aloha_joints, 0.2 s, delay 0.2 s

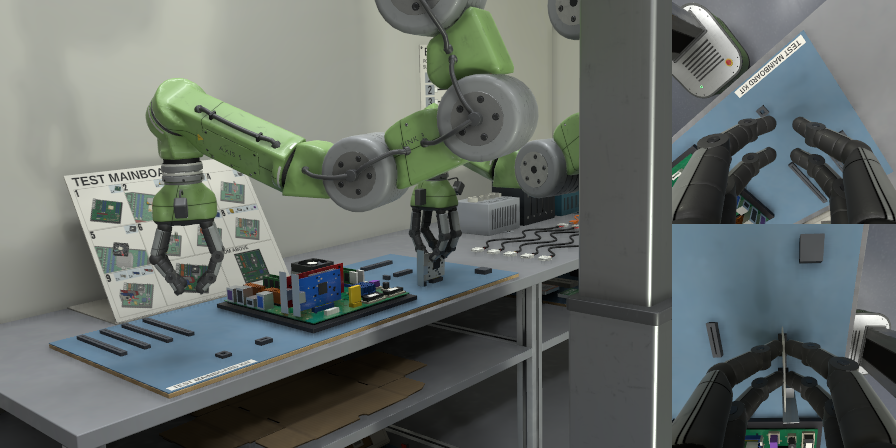R joints 9 -19 62 65 127 139 -64, 467 -260 930, 0 0 -100, -100 -3 0, 0, tips 19 -8 147, 18 8 147, -18 7 147, -18 -7 147. L joints 20 -23 79 57 120 148 -29, 446 332 990, 0 0 -100, 62 79 0, 15, tips 18 16 147, 18 -16 147, -18 -15 147, -18 15 146. Torso joints 790. Base. Camera -551 967 1258, 72 -68 -16, -69 -72 -4
[0.355, -0.409, 1.379, 1.000, 2.092, 2.584, -0.500, 0.12, 0.018, 0.016, 0.147, 0.018, -0.016, 0.147, -0.018, -0.015, 0.147, -0.018, 0.015, 0.146, 0.160, -0.323, 1.079, 1.139, 2.213, 2.422, -1.115, 0.00, 0.019, -0.008, 0.147, 0.018, 0.008, 0.147, -0.018, 0.007, 0.147, -0.018, -0.007, 0.147, 0.790, 0.000, 0.000, 0.000]

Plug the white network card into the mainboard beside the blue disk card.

[0.356, -0.409, 1.379, 1.001, 2.092, 2.584, -0.501, 0.12, 0.018, 0.016, 0.147, 0.018, -0.016, 0.147, -0.018, -0.015, 0.146, -0.018, 0.015, 0.146, 0.158, -0.339, 1.138, 1.125, 2.171, 2.478, -1.155, 0.00, 0.019, 0.014, 0.135, 0.018, -0.022, 0.129, -0.018, -0.023, 0.129, -0.018, 0.020, 0.130, 0.790, 0.000, 0.000, 0.000]
